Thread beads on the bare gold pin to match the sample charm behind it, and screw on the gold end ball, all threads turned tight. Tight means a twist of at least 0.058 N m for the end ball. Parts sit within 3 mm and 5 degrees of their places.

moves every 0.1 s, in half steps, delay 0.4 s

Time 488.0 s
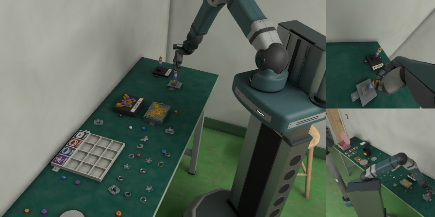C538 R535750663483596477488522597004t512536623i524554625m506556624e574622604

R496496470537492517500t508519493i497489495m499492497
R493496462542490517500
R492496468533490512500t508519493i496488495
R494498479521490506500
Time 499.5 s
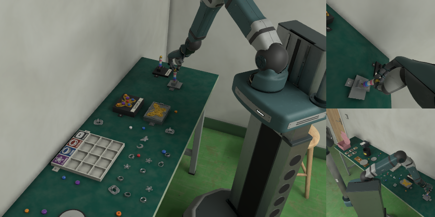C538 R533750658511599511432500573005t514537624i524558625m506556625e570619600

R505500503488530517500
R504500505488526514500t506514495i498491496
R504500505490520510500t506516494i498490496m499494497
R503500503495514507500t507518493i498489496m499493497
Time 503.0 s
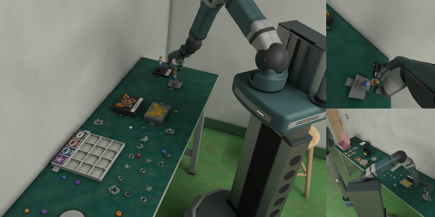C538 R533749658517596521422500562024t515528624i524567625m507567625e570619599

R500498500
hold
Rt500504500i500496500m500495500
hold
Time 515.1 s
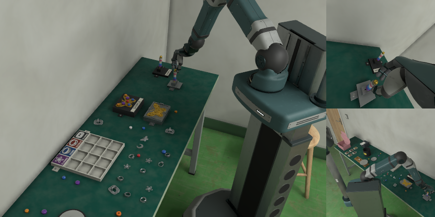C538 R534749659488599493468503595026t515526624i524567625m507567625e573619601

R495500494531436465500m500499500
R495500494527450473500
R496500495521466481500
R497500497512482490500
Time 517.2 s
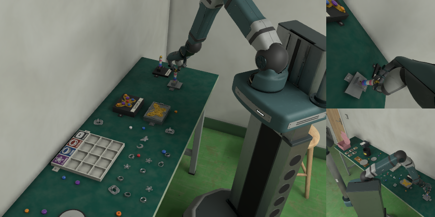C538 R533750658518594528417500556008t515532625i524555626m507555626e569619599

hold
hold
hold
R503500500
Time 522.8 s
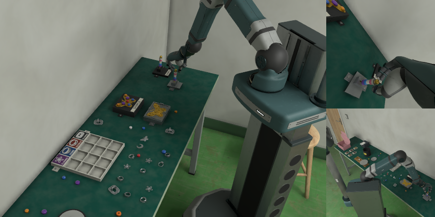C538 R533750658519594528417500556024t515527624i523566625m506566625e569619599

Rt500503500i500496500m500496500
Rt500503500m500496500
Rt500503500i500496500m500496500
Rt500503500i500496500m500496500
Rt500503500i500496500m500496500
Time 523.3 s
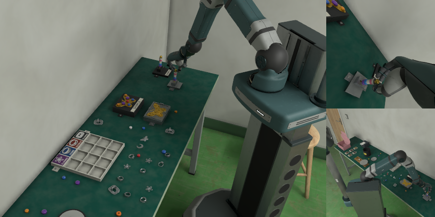C538 R534750658519594528417500556016t515531624i523563625m506562625e569619599

Rt500499500i500501500m500496500
Rm500495500
Rt501505499i500497499m500499499
Rt501514496i499493498m500497497
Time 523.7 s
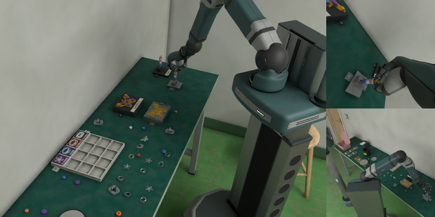C538 R534750658519594528417500556009t515534624i524559625m506557625e569619599

R500500500498502501500i499493498
R500500500495506504500t501513496i499493498m499495498
R501500502491514508500t501513496i498492498m499494498
R500498503486522511500i498491497
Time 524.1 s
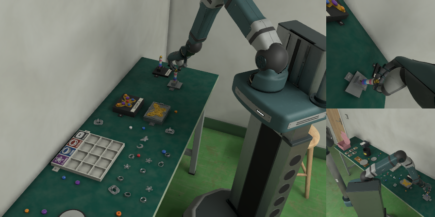C538 R534750658519594528417500556008t515534624i524559625m507555625e569619599

R501498504483528514500i498490497
R501500504483530517500m500497499
R503500503483534517500
R503500503484534518500
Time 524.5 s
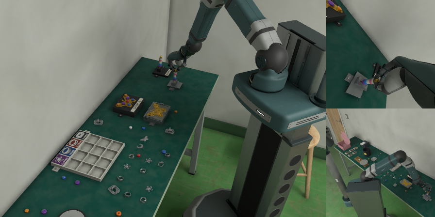C538 R534750658517596522421500561004t515537624i524559626m506553624e570619599

R503500503485534520500
R504500502488534520500t504512496
R504500502488534520500
R505500503488530517500
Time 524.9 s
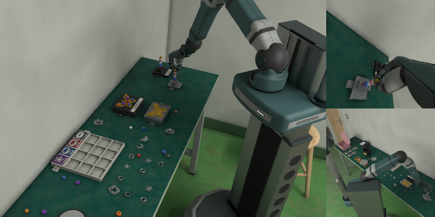C538 R533750658509599507437500577003t514537624i524558626m506552624e571619600

R504500505488526514500t506513496i497490496
R504500505493520511500t506515495i497489496m500497499
R503500503495514507500t507516494i497487495m500496498
Rt507517494m500496498
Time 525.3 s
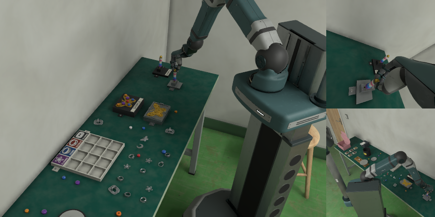C538 R533750658495600497457500590002t512538623i524558626m506552624e572619601

R501500502i497486494
R501498502500500500500t508516494
Rt508512495m500500501
Rt508509497i496487495m500502501
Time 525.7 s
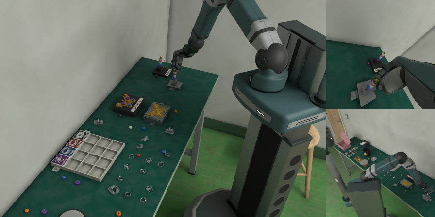C538 R534750659488599493468503595001t512539623i525558626m506551623e572619601

hold
Rt504505499i498493498m500501500
Rt499501500i501500500m500499500
R500500500t499499500i501502500m500502500
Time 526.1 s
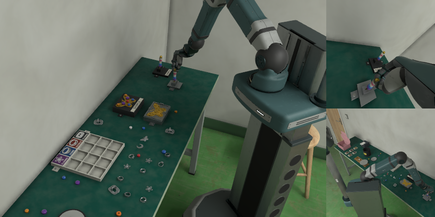C538 R534750659488599493469503595001t513539623i524559626m506551623e573619601

Rt499497499i500504499m500504500
Rt501489500i500510500m500515501
Rt502488500i500509499m500516501
Rt502492501i499505499m501517501
Ri499499499m501506501
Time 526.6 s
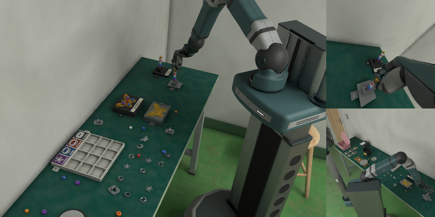C538 R534750659488599493469503595004t512537623i525562626m506552623e573619601

Rt501499501i499498500m500500501
hold
hold
hold
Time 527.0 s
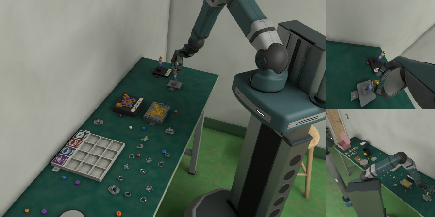C538 R534750659488599493469503595028t514527624i525569625m507570624e573619601

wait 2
R500496497503500503500t500495500i500505500m500505500
R501492494505500503500
R501488494
R502482499
R500474500502494496500
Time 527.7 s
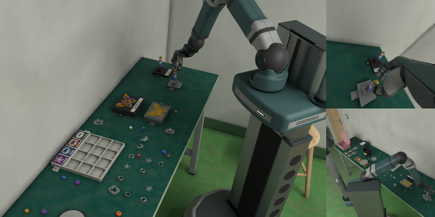C538 R534750659488599493469503595026t515526624i524568625m506567625e573619601

R500466500504488492500
R499458498506482488500
R499454498504480486500
R504454486505484491500
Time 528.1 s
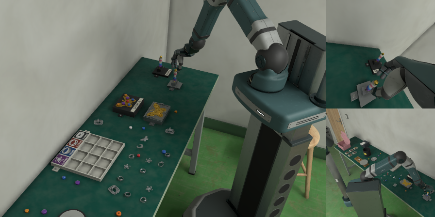C538 R534747658486599495468500595036t514521624i524573625m506572625e573616599

R513456472505490496500
R523460456504494499500
R529466446504496499500
R532476444504496499500
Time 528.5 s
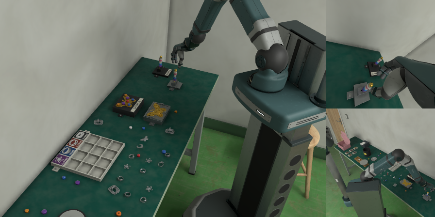C538 R534738658495600498457500590036t514521624i524573625m506572625e575609595

R529484446503496497500
R523492458503494497500
R513498472504496499500
R507500487
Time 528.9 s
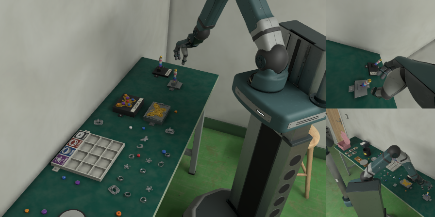C538 R539731649496600502453497588036t514521624i524573625m506572625e579600588

hold
R500500500
hold
hold
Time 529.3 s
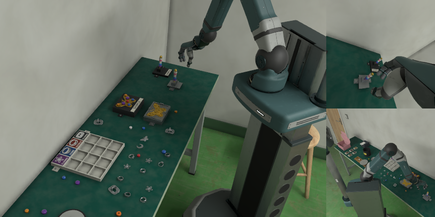C538 R543729641497600505451494587036t514521624i524573625m506572625e580597585

hold
hold
hold
hold
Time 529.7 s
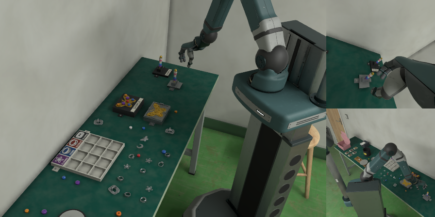C538 R543729641497600504451495587036t514521624i524573625m506572625e580597585

hold
hold
hold
hold
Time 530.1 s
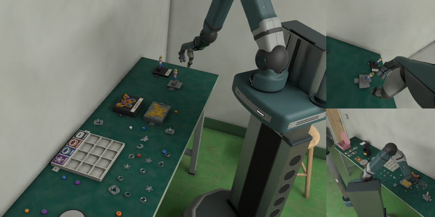C538 R543729641497600504451495587036t514521624i524573625m506572625e580597585

done
